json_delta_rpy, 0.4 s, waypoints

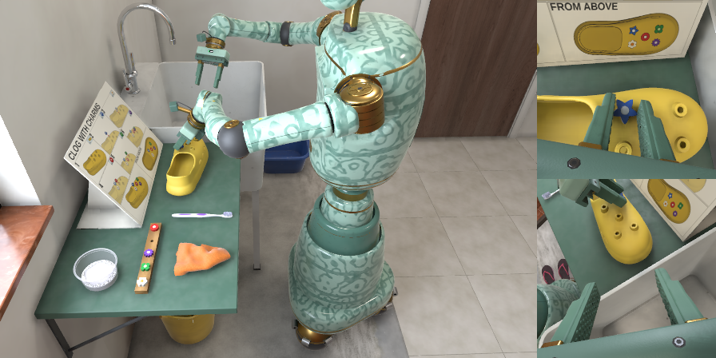R 507 -248 213, 22 63 -74, 95 -32 0, 60. L 585 -32 103, 56 -17 -81, -28 -96 1, 25. Base. Camera 303 1149 939, -1 -77 -64, -100 1 0

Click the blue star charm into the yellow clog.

{"right": {"position": {"x": 0.3, "y": 0.1, "z": 0.4}}, "left": {"position": {"x": 0.5, "y": 0.7, "z": 2.4}, "rotation": {"roll": 0.1, "pitch": 0.3, "yaw": 0.3}, "grip": 0.00}}
